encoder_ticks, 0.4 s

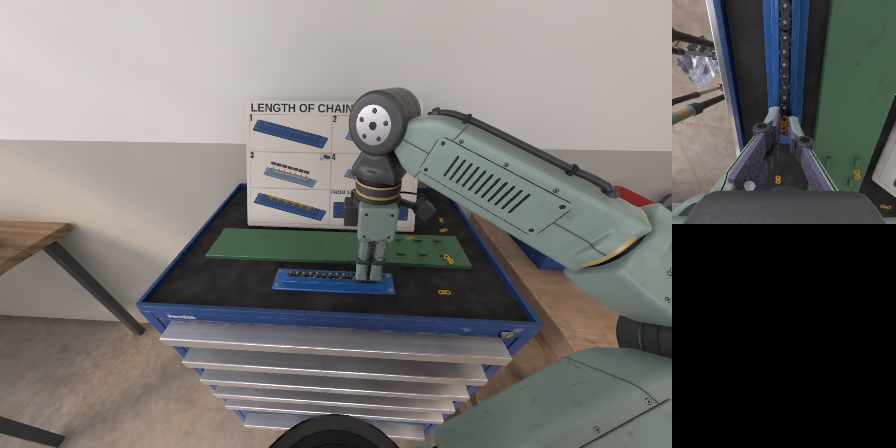R joints 80 108 -54 123 129 -109 -30, 518 -67 44, -5 0 -100, 100 -8 -5, 9. Torso joints 570. Base. Head -1 37. Camera 243 -2 354, 80 -2 -60, -2 -100 0
2955,3277,1437,3444,3515,803,1707,9,570,0,0,2048,2035,2471

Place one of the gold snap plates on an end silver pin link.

2955,3272,1433,3454,3507,808,1710,0,570,0,0,2048,2034,2471
